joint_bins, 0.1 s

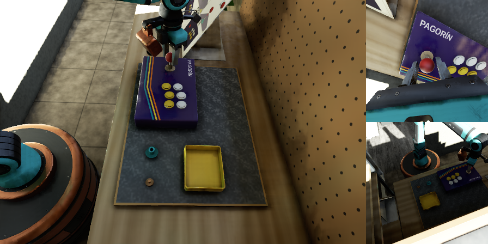R joints -2 9 95 0 76 165, 742 28 112, 0 0 -100, 30 -96 0, 44. Camera 539 -540 600, 25 50 -83, 93 -35 8

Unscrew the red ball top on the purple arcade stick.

128 128 128 128 128 128 55
